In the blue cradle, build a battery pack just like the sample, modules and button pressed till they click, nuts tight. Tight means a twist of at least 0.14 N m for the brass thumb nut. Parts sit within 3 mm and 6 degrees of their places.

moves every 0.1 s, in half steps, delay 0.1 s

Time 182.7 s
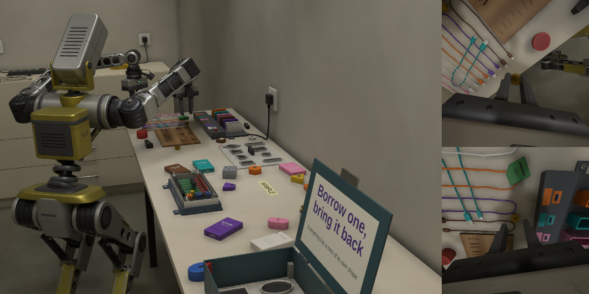C518 R455647829500600500587500550033e462586757 L403633804500600500439500421020e331587799

hold
R500510500
R498522501
R500536500
R500544500
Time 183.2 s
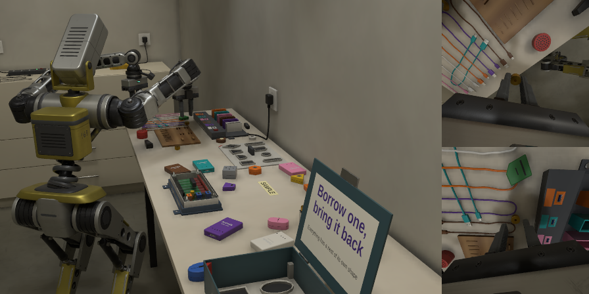C518 R454651829500600500587500550033e462587757 L403633804500600500440500420020e331587799

R500538500
R500524500
R499514498
R500508500
hold
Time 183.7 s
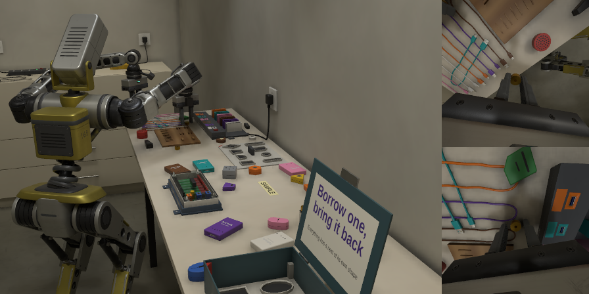C518 R454658828500600500587500550033e464590758 L403633804500600500440500420020e331587799

hold
R500500500
hold
R500500500500500500467
hold
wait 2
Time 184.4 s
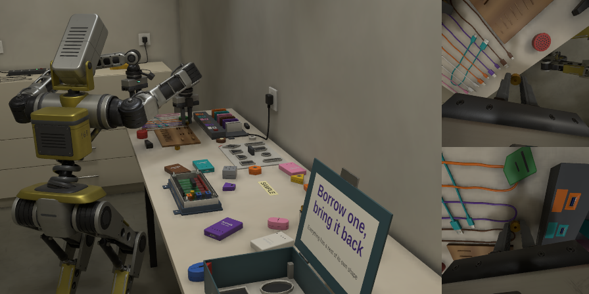C518 R454658829500600500587500550020e464590758 L403633804500600500440500420020e331587799

R500498500
R500482500
R500462500
R500428500
R500404500
R498402501
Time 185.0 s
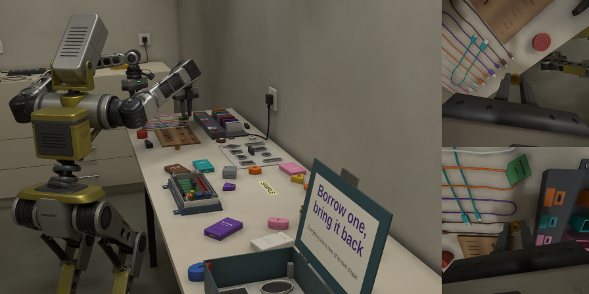C518 R455647829500600500587500550020e463587757 L403633804500600500440500420020e331587799

R499422498
R500452500
R500478500
hold
hold
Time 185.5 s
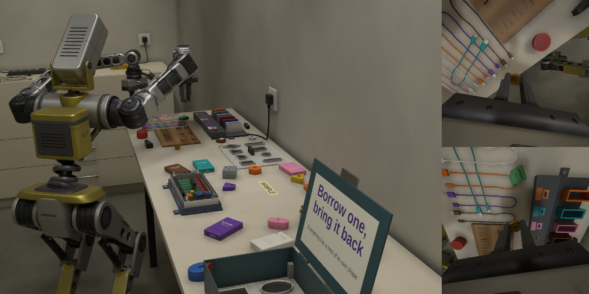C518 R454632829500600500587500550020e460582757 L403633804500600500440500420020e331587799

hold
B496500502
B485500510
R499498498 B469500520
B456499528
R498496499 L497498497 B447498533
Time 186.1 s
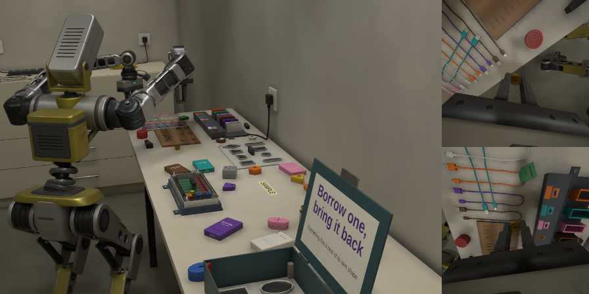C518 R447632824500600500585500553020e457582754 L397633797500600500443500418020e327587792

B445498535
B448499533
B457499528
B469499520
L502500502 B485499510
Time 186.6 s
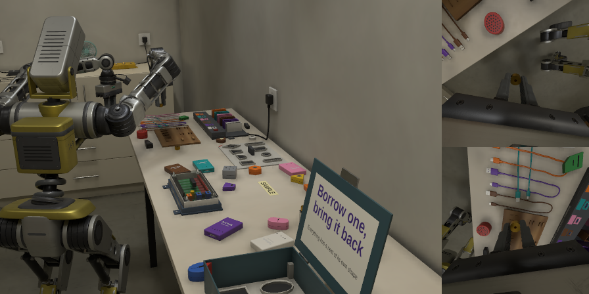C518 R426632806501600500578499563020e444581736 L379633773500600500454500411020e310587757

R502502502 B494500499
B491500488
B481501478
R501496494 L501498496 B469501469
L502498498 B459501461
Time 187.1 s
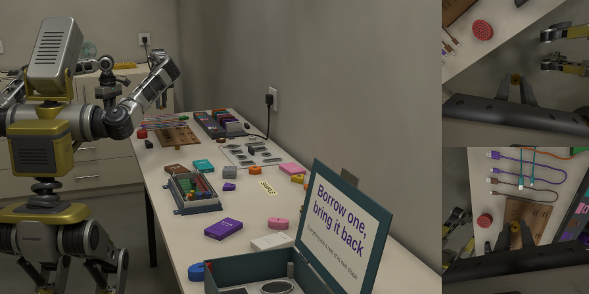C518 R433632793500600500581500559020e446581722 L384633763500600500449500414020e314587751

R502498498 B451502453
R502498498 B445503446
L500500498 B440503440
B436503436
R502500499 B433504434
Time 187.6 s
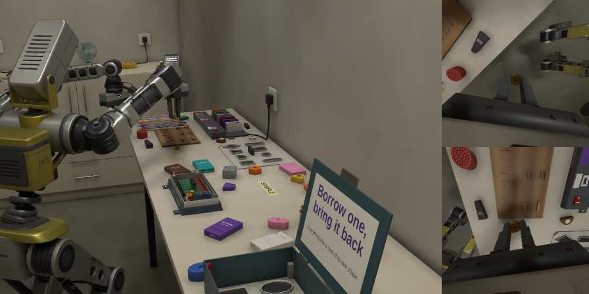C518 R450632750500600500590500543020e450581683 L396633729500600500434500425020e324587733

B432505433
B433505433
B435504435
B438503438
B443503443
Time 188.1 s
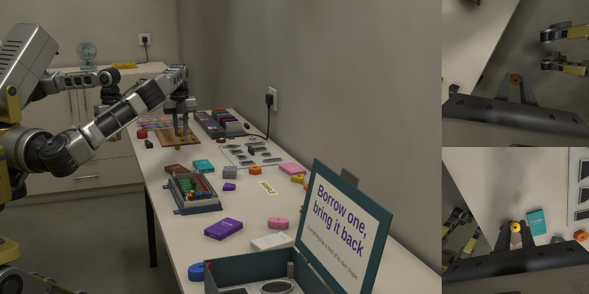C518 R459632687500600500598500519020e442581623 L402633680500600500417500444020e333587702

R498500501 B450503449
B457502457
R500500503 B465501465
B474500474
L500500503 B484500484
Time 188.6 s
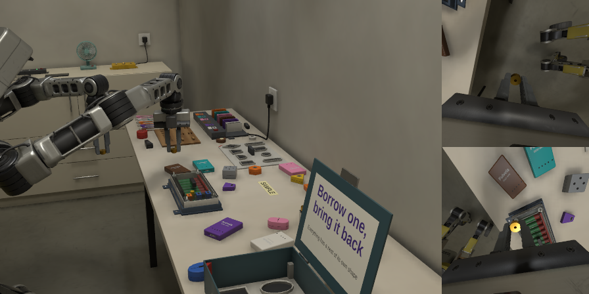C518 R456632643500600500600500501020e426581578 L398633647500600500409500459020e334587677

R499502504 B495500493
B506500493
B518500483
R504502498 B529499470
L503502500 B540498458
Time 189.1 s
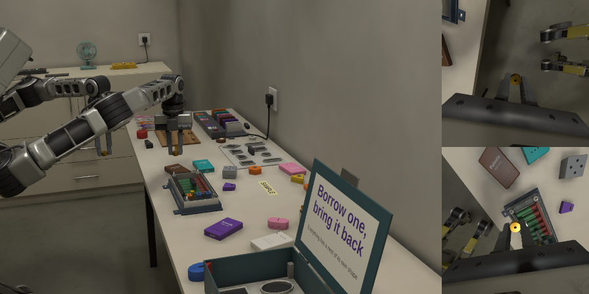C518 R460632639501600500600499497020e427581576 L403632645500600500407500464020e338587678

B549498448
R501500498 B556497441
B561496436
L501500498 B564496433
R501502498 B564496432
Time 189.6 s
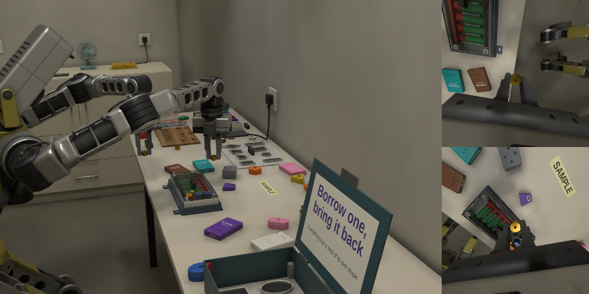C518 R492632625500600500597500476020e444581570 L438633643500600500401500484020e378587689

B561496435
B557497440
B550498447
R499498502 B541498456
B531498468
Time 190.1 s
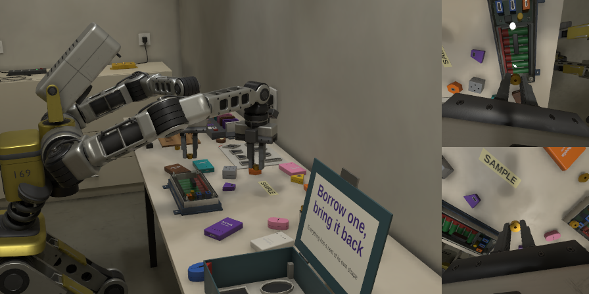C518 R521632603500600500589500454020e463581560 L472633633500600500400500507020e426587691

R498498501 B519499480
B508500492
R497498503 L497498503
hold
hold
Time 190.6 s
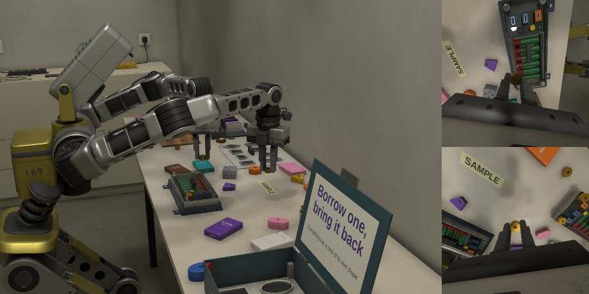C518 R527632598500600500587500450020e468581557 L480633630500600500401500512020e440587689

hold
hold
L488502505
L474506512
L451510523
L430514533500502500500
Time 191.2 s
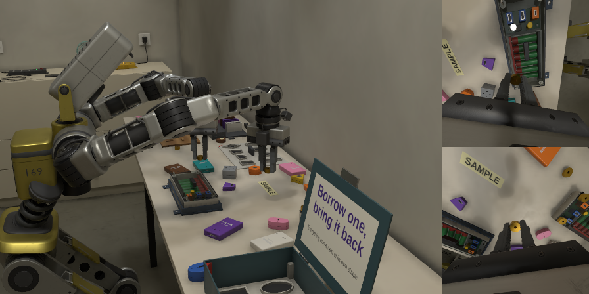C518 R527632598500600500587500450020e468581557 L477633631500600500401500512020e439587692

L416518541
L416520541500502502500
L440528529500502502500
L468534515
L488528505
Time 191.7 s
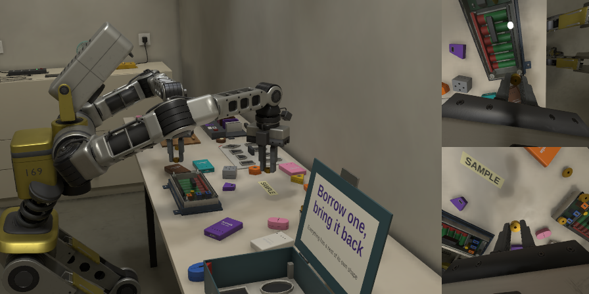C518 R527632598500600500587500450020e468582557 L458639641501600500401501514020e434589709

L498514501
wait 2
L500500500
hold
R498500500500498500500
R494500501500486500500
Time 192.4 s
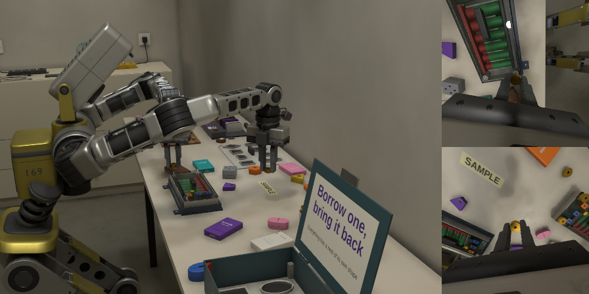C518 R527632598500600500587500450020e468581557 L456643641500600500401500514020e434591710

R487500501500472500500
R475502500500446500500
R464506497500422500500
R456506496500408500500 L500500500
R453504499500404502500
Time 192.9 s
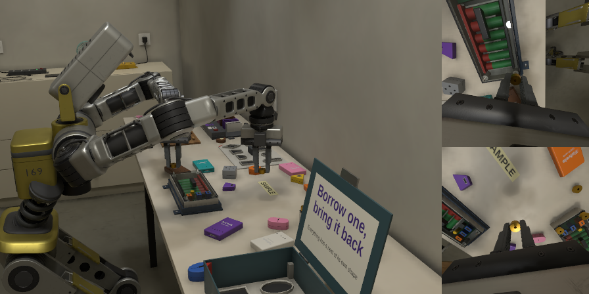C518 R521633597501600500600499496020e466582549 L456643641500600500401500514020e434591710

R453504499500402502500e490500467
R453506497500400502500e488502466
R453506497500400500500e490506467
R455506499500400500500e491510469
R455504499500400502500e492510473
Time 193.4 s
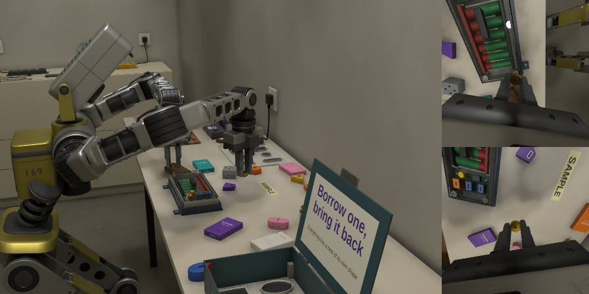C518 R509634597501600500570500572020e463582541 L456643641500600500401500514020e434591710

R453506497500402502500e492512473
R453506497500402502500e492512473
R453506499500400500500e493514476
R453506499500400500500e493512478
R455508497500404500500e493512480
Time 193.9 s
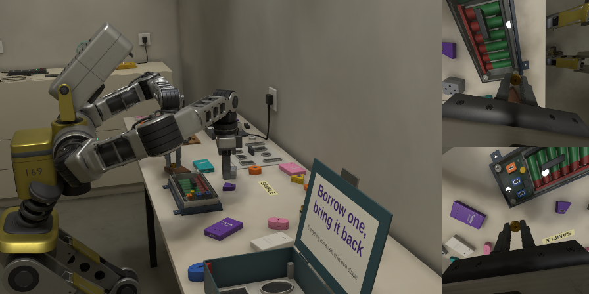C518 R495636597501600500474500597020e461586532 L456643641500600500401500514020e434591710

R466518498500424502500e496512485
R476528498500448502500
R487526501500474500500
R498516501
R500506500
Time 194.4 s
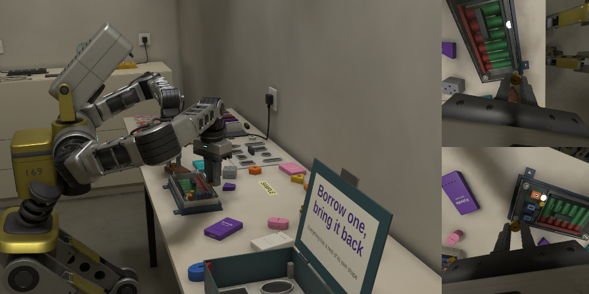C518 R488641596500600500430500571020e460589530 L456643641500600500401500514020e434591710

hold
hold
hold
R502504500500490500500 L500504502
R501510502500484500500 L499508506500498500500
